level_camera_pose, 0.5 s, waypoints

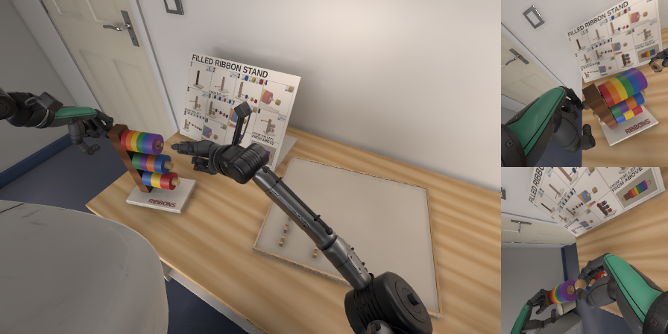R -187 389 442, -97 2 23, 17 70 69, 13, tips 15 34 124, 24 63 125, 6 60 125, -10 43 56, -22 42 51. L -386 393 466, 17 98 -4, -24 1 -97, 18, tips 17 -24 106, 17 -70 107, 6 -44 74, -10 -40 66, -22 -39 59. Base. Camera 601, -3 72 69, 100 4 0
R453597361403502523517570569013t500500500i500500500m500500500r500500500l500500500 L404598367517598496476501403018t500500500i500500500m500500500r500500500l500500500 B500500500

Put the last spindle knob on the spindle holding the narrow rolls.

R450597361403501523517570569000t501519493i498488496m500492496r500499500l501499501 L404598366517598496476500403019l501501500
